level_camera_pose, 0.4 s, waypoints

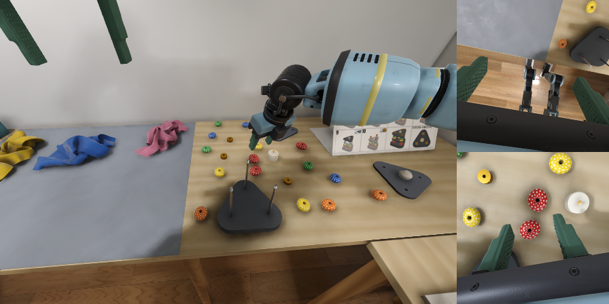R 100 331 430, -14 94 31, 89 -1 45, 52. L -209 54 275, 0 100 0, 100 0 6, 110. Base. Head -4 41. Camera 442, 0 65 76, 100 0 0
R525583358486594531589499545052 L448514319500600500600500506110 B500500500 E500500

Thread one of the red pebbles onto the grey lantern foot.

R523588363493593537597499522052
